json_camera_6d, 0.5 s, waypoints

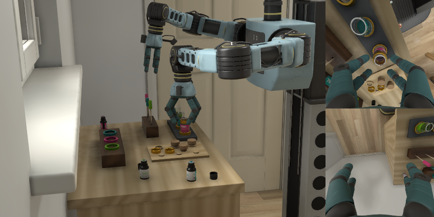R -49 -168 1838, -14 96 25, 7 26 -96, 112, tips 19 -66 131, 19 66 131, -19 66 131, -19 -66 131. L 70 38 1567, 2 98 20, 93 6 -36, 43, tips 18 30 131, 19 -30 131, -19 -26 130, -19 25 130. Base. Camera 522, -3 -96 -26
{"right": {"position": [-0.049, -0.168, 1.838], "rotation": [0.988, 0.118, 0.100, 0.066, 0.261, -0.963], "gripper": 0.112, "thumb": [0.019, -0.066, 0.131], "index": [0.019, 0.066, 0.131], "middle": [-0.019, 0.066, 0.131], "ring": [-0.019, -0.066, 0.131]}, "left": {"position": [0.070, 0.038, 1.567], "rotation": [0.364, -0.195, 0.911, 0.931, 0.057, -0.360], "gripper": 0.043, "thumb": [0.018, 0.030, 0.131], "index": [0.019, -0.030, 0.131], "middle": [-0.019, -0.026, 0.130], "ring": [-0.019, 0.025, 0.130]}, "base": [0.000, 0.000, 0.000]}

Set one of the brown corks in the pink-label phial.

{"right": {"position": [-0.049, -0.168, 1.838], "rotation": [0.988, 0.118, 0.100, 0.066, 0.262, -0.963], "gripper": 0.112, "thumb": [0.019, -0.066, 0.131], "index": [0.019, 0.066, 0.131], "middle": [-0.019, 0.066, 0.131], "ring": [-0.019, -0.066, 0.131]}, "left": {"position": [0.069, 0.022, 1.562], "rotation": [0.412, -0.183, 0.893, 0.911, 0.067, -0.407], "gripper": 0.042, "thumb": [0.018, 0.029, 0.131], "index": [0.019, -0.029, 0.131], "middle": [-0.019, -0.029, 0.131], "ring": [-0.019, 0.028, 0.131]}, "base": [0.000, 0.000, 0.000]}
